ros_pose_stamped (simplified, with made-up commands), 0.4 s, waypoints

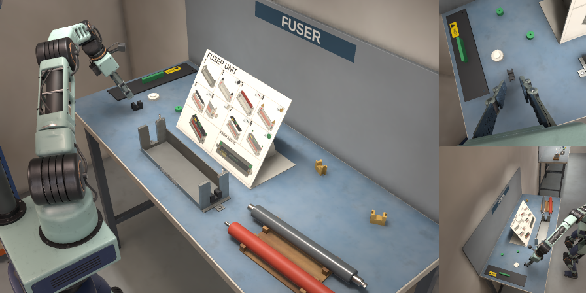R 470 583 93, 40 -4 -91, -8 -100 1, 37. Base. Camera -149 -879 1013, 46 65 -61, 81 -59 -2
pose: {position: {x: 0.4698, y: 0.5827, z: 0.0932}, orientation: {x: 0.978, y: -0.040, z: 0.206, w: 0.013}}
gripper: {position: 0.0366}
base: {forward: 0.0000, left: 0.0000, turn_left: 0.000}

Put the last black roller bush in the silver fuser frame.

pose: {position: {x: 0.4991, y: 0.5844, z: 0.0281}, orientation: {x: 0.976, y: -0.046, z: 0.214, w: 0.010}}
base: {forward: -0.0001, left: -0.0001, turn_left: 0.000}
